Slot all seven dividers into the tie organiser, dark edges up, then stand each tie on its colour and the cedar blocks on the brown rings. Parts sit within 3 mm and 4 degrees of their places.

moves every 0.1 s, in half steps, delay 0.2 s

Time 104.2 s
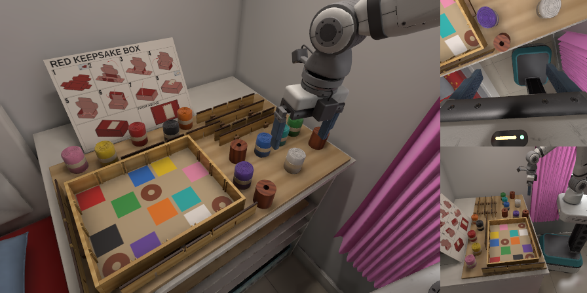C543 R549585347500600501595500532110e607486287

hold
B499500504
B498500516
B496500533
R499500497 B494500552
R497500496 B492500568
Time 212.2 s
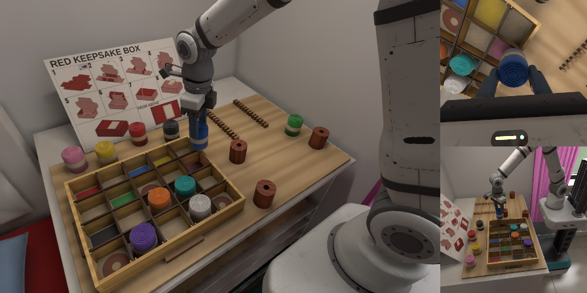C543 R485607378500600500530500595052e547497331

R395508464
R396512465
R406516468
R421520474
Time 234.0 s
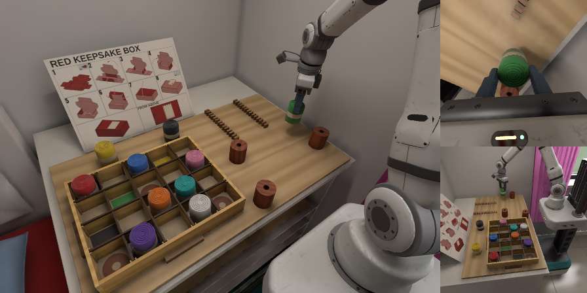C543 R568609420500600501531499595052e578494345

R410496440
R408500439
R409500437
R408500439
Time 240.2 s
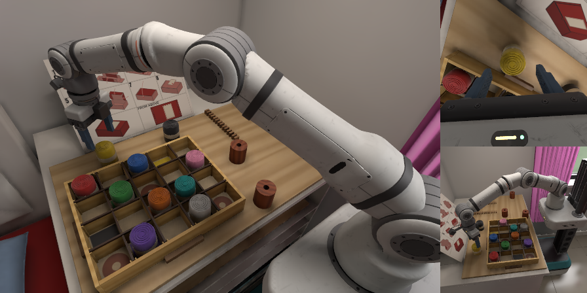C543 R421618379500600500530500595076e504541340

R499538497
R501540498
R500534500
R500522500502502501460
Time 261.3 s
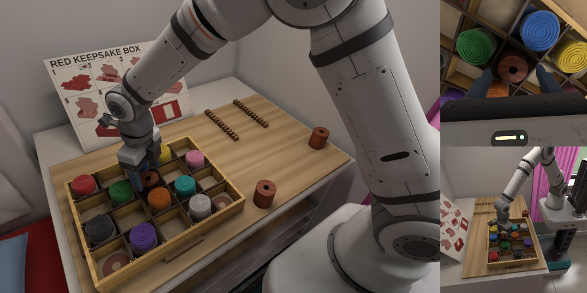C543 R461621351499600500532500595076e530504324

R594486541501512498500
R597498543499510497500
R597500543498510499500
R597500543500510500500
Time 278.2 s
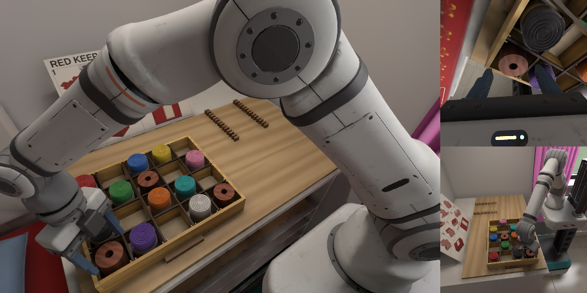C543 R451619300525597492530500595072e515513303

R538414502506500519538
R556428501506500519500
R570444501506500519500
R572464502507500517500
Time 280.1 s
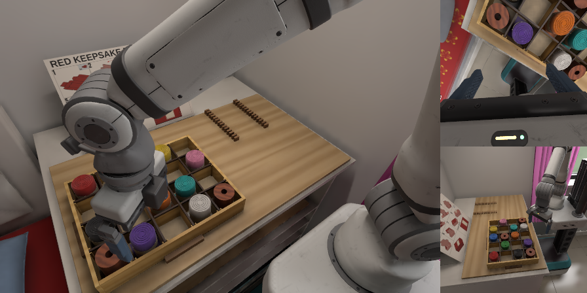C543 R474595301500600500530500595110e554489301

done
